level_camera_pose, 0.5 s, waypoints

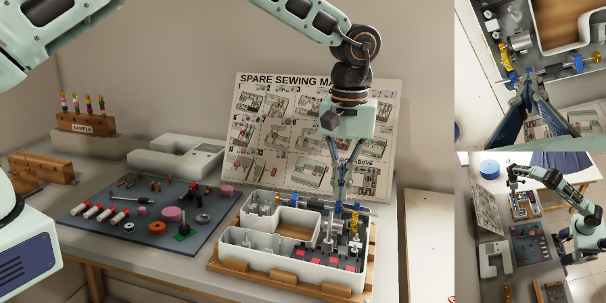R 219 352 665, 2 100 1, -92 1 38, 0. Base. Camera 449, -1 37 93, 100 2 0
R555588416502600501408501538000 B500500500

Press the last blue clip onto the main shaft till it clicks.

R555593416502600501408501538000
